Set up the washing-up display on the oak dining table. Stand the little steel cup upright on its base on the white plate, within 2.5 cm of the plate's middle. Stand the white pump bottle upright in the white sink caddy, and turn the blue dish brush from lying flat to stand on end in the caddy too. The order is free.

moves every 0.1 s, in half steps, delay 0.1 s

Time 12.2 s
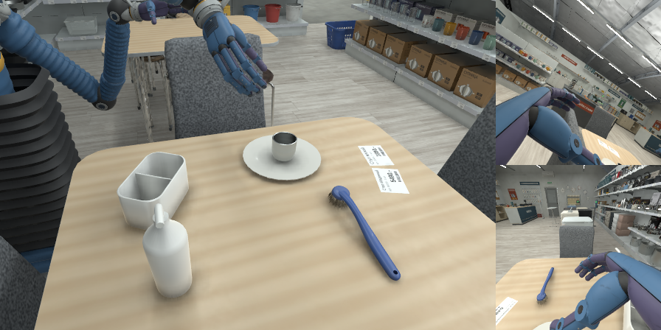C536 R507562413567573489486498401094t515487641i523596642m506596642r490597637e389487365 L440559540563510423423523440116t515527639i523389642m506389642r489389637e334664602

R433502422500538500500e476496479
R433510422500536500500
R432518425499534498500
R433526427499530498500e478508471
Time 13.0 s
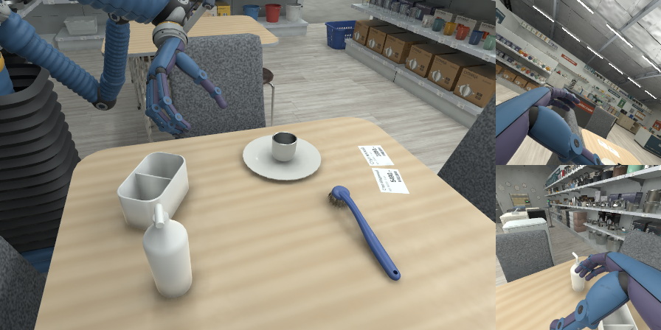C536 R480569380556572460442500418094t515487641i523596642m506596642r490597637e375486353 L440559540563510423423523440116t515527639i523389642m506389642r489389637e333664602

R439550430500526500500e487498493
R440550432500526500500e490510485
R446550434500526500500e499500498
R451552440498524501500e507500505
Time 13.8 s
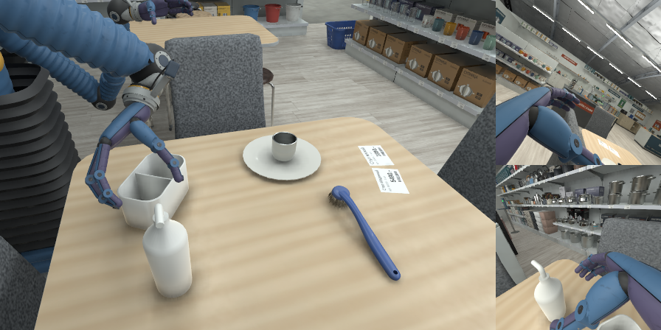C536 R459590354541571443418501442094t515487641i523596642m506596642r490597637e370486348 L440559540563510423423523440116t515527639i523389642m506389642r489389637e333664602

hold
hold
hold
hold
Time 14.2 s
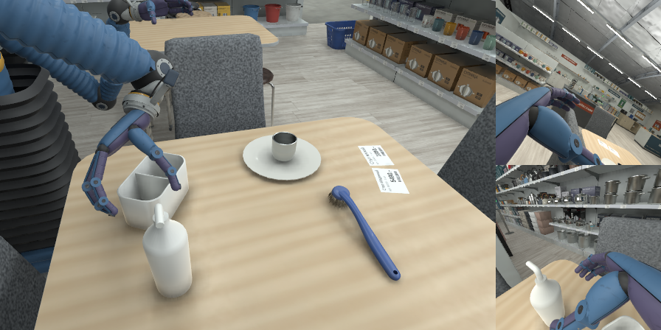C536 R458592353539571442417500444094t515487641i523596642m506596642r490597637e370487348 L440559540563510423423523440116t515527639i523389642m506389642r489389637e334664602

hold
R498496501
hold
R499496503
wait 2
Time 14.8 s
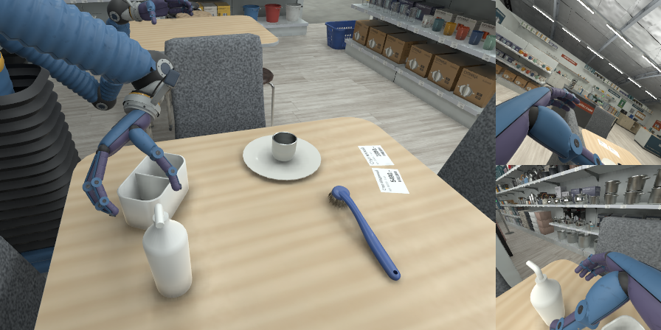C536 R459592353539571442417500444094t515487641i523596642m506596642r490597637e371488348 L440559540563510423423523440116t515527639i523389642m506389642r489389637e334664602

hold
R508506485t499501501r500498500
R521518467497502499500t500504501i500497500m500498500
R531530450t500500499i500499500m500499500r500499500
R535532446t500502500i500498500m500498500
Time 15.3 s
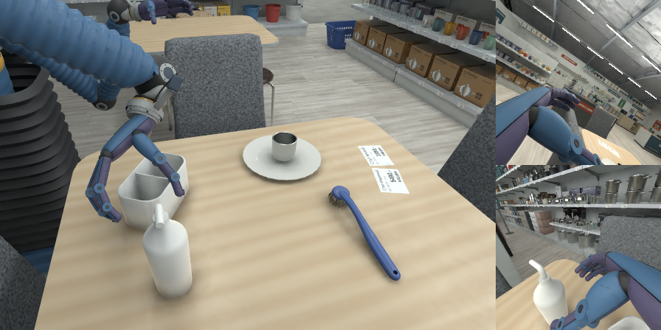C536 R461594349539571441417500445092t515488642i523595642m506596642r490595637e372489348 L440559540563510423423523440116t515527639i523389642m506389642r489389637e334664602

R531528450t500499501i500501500m499500500
R522520464
R516512474t500499501
R511508481
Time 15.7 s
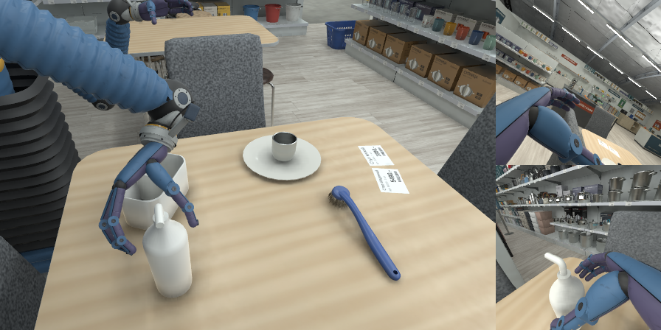C536 R468601339538571441416500445091t515488643i523594642m506594642r490595637e376494347 L440559540563510423423523440116t515527639i523389642m506389642r489389637e334664602

R504502491m501500500
R501498497
hold
hold
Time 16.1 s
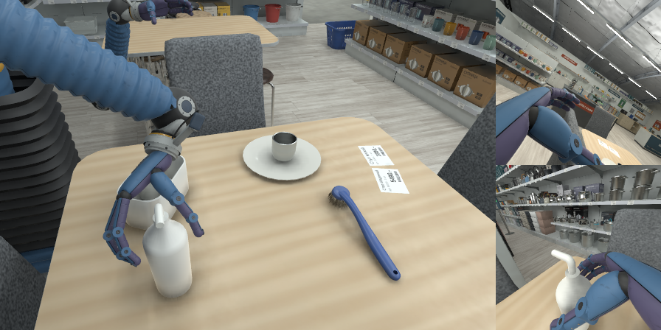C536 R470602336539570441416500445092t515488643i523595642m506594642r490595637e377496347 L440559540563510423423523440116t515527639i523389642m506389642r489389637e334664602

Rt500500501i500498500m500498500r500498500
Rt500506498i500495500m500495500r500495500
Rt500509499i500492500m500492500r500492500
Rt500511499i500490500m500490500r500490500
Rt500506500i500489500m500489500r500489500
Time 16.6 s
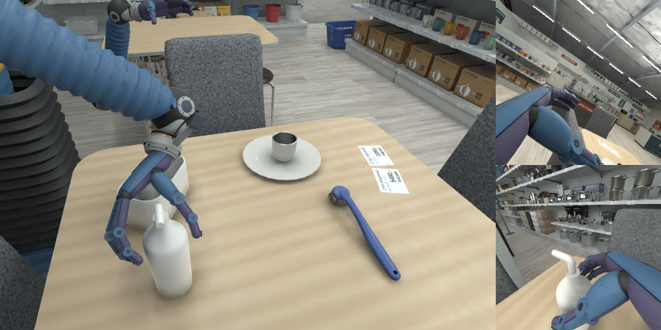C536 R470602336539570441416500445081t515494643i523590642m506590642r490590637e377496347 L440559540563510423423523440116t515527639i523389642m506389642r489389637e334664602

Ri500489500m500489500r500489500
Rt500502502i500499500m500498499r499500500
Rt500516506i499493499m500495498r500499500
Rt500528507i499488498m500493498r500498499
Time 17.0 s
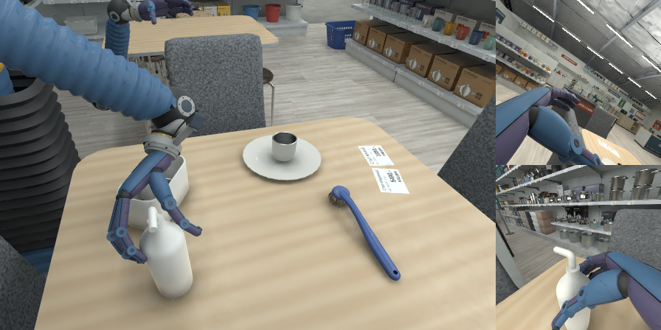C536 R469602336539570441416500445079t515490642i523584643m506585643r489583638e377496347 L440559540563510423423523440116t515527639i523389642m506389642r489389637e334664602

Rt500526503i499486498m500491498r501496499
R496492502i499485498m499489498
R496474502500498500500t500519501i498484497r501495499
R498450501
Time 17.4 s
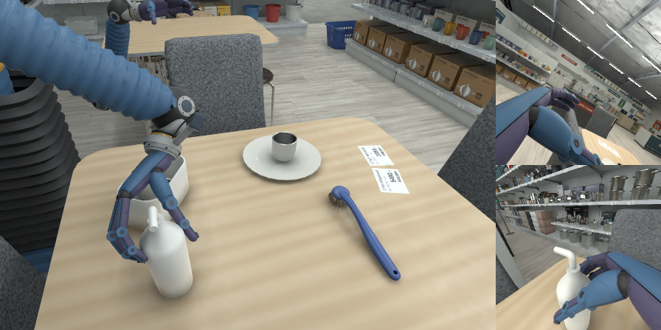C536 R469602336539570441416500445070t515499646i523583643m506585642r489583637e377496347 L440559540563510423423523440116t515527639i523389642m506389642r489389637e334664602

R498422501502498499500t501521502r500496500
R496406505
R487406518498496501500
R479414538496490502500
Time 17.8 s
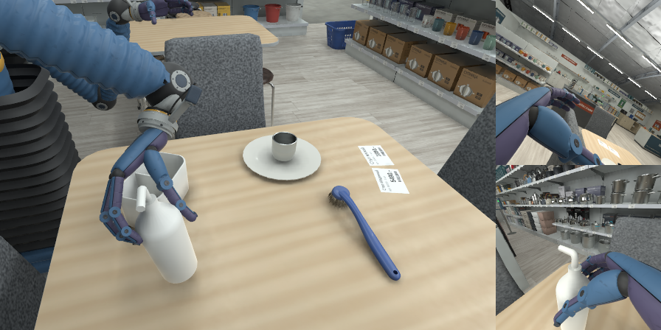C536 R469589337540571442417501444072t514497644i523584643m505584642r490581637e371489346 L440559540563510423423523440116t515527639i523389642m506389642r489389637e334664602

R469430559497488504500
R462444574497488504500
R457460583497490504500e489472517
R454468585496490502500
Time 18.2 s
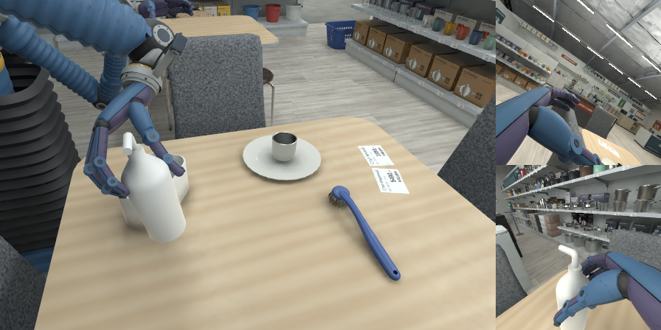C536 R464575348543571444422498438072t514497644i523584643m505584642r489581637e363480349 L440559540563510423423523440116t515527639i523389642m506389642r489389637e334664602

R455478586497490504500
R455484586497488504500
R457494583499488503500
R462502574499490503500
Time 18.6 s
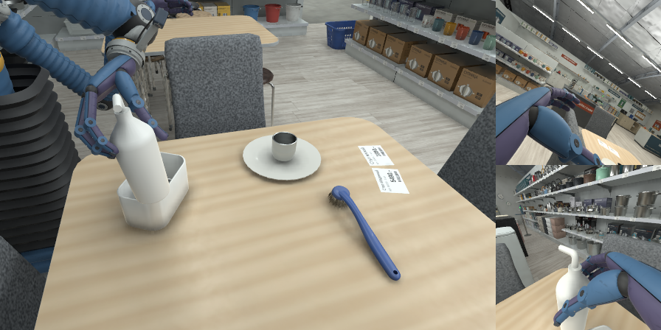C536 R455570365546570446427495432072t514497644i523584643m505584642r489581637e361474354 L440559540563510423423523440116t515527639i523389642m506389642r489389637e334664602

R470514556497490504500
R480520535497492504500
R489514517
hold
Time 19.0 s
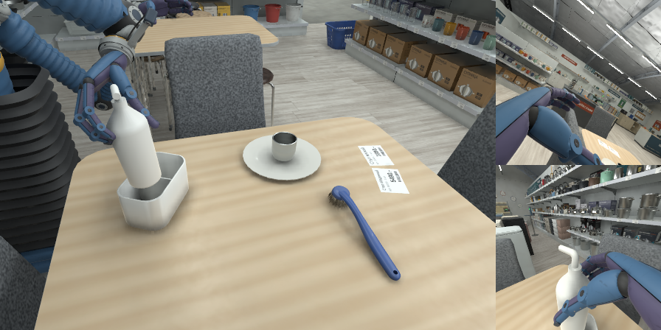C536 R450573377548570448432492427072t514497644i523584643m505584642r489581637e364472358 L440559540563510423423523440116t515527639i523389642m506389642r489389637e334664602

hold
hold
hold
R499506507500500504500
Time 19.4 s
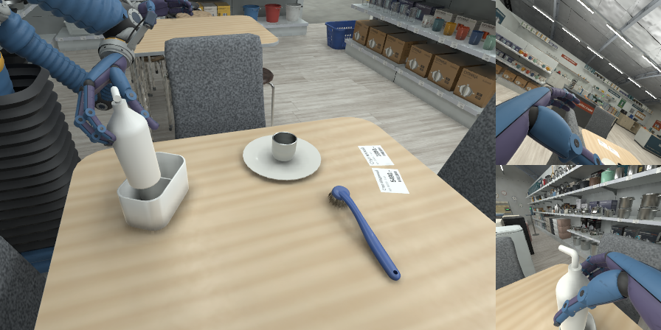C536 R449574378548571448433492427072t514497644i523584643m505584642r489581637e364472358 L440559540563510423423523440116t515527639i523389642m506389642r489389637e334664602

R499518512498500510500t500523503m501490498
R500536509498500510500
R499552507499500507500
R497566504
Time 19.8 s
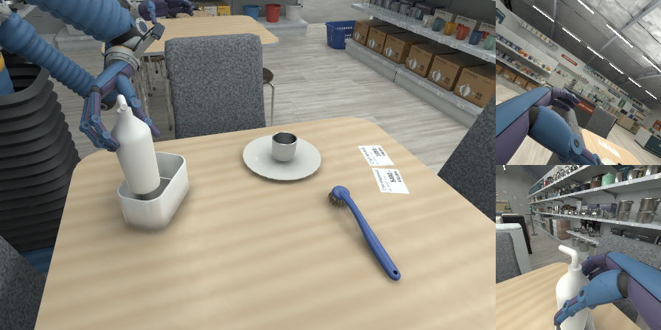C536 R449580380544573448433488427071t514498645i523584643m505585642r489581637e369473360 L440559540563510423423523440116t515527639i523389642m506389642r489389637e334664602

R498570501
R498562501
R496550502
R496538502
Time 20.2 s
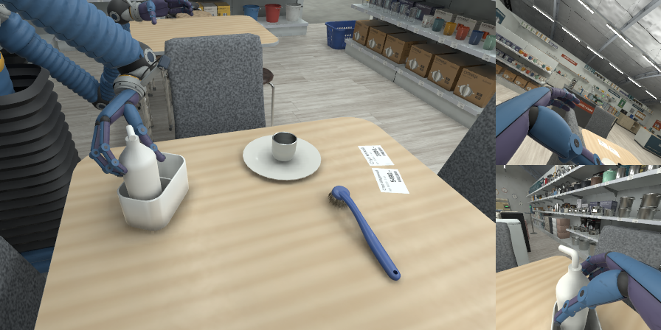C536 R449595380543573447433487427071t514498645i523584643m506585642r489581637e378479362 L440559540563510423423523440116t515527639i523389642m506389642r489389637e334664602

R496528502
R496520502
R496512502
R498504501
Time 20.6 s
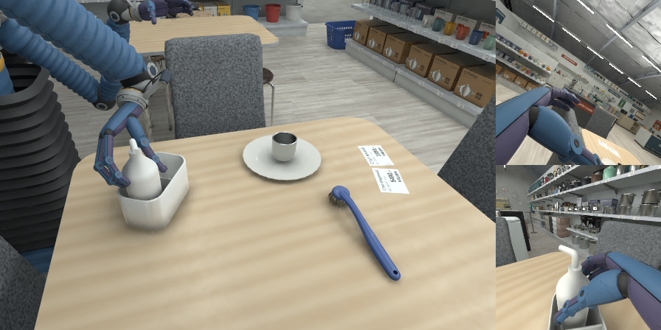C536 R449601380543573448433487427071t514498645i523584643m506585642r489581637e382483362 L440559540563510423423523440116t515527639i523389642m506389642r489389637e334664602

R498498501
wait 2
Rt500511502i499491499m501495499r500498500
Rt499500500i500500501m500499500r500500501
Rt500499501i500501500m500501500r500501500
Rt500501500
Rt501503499i500501499m500501500r500501499
